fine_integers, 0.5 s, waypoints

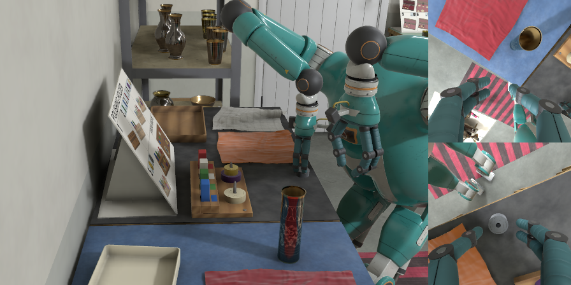R 312 -32 39, 0 0 -100, 76 65 0, 57, tips 0 -38 145, 12 36 147, -12 36 147. L 518 320 225, 0 0 -100, 0 -100 0, 31, tips 0 25 145, 12 -24 147, -12 -24 147. Base. Camera 1267 964 661, -51 -77 -38, -84 55 1
31191,-3170,3908,13160,28521,26,5655,0,-3762,14535,1151,3594,14678,-1151,3611,14656,51762,31985,22459,31412,3,11,3120,0,2458,14532,1151,-2371,14679,-1152,-2371,14679,0,0,0

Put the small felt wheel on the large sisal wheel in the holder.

31247,-3284,1650,13152,28512,34,5009,0,-3396,14541,1152,3288,14682,-1152,3356,14661,51757,31988,22452,31412,2,7,3163,0,2523,14558,1152,-2408,14688,-1151,-2408,14688,8,6,-1
